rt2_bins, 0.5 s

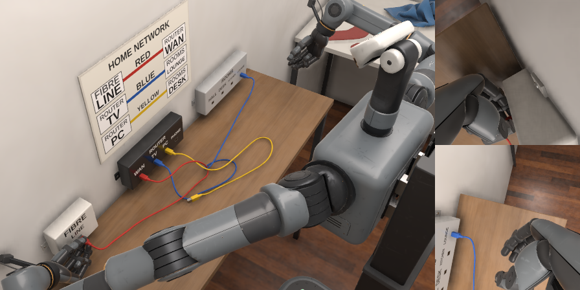R 485 -385 172, 35 82 -46, 0 -49 -87, 25, tips 17 26 123, 25 68 125, 6 67 124, -13 40 67. L 526 505 60, 27 -96 -4, 8 -2 100, 5, tips 16 -36 123, 24 -57 124, 6 -57 123, -14 -43 56. Base. Camera -154 787 1077, 45 -54 -71, -77 -64 0

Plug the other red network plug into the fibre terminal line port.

0 124 127 130 128 127 128 187 128 128 128 128 128 128 128 128 128 128 128 128 136 126 130 128 128 128 255 127 126 126 128 126 129 128 128 128 128 128 128 128 128 128
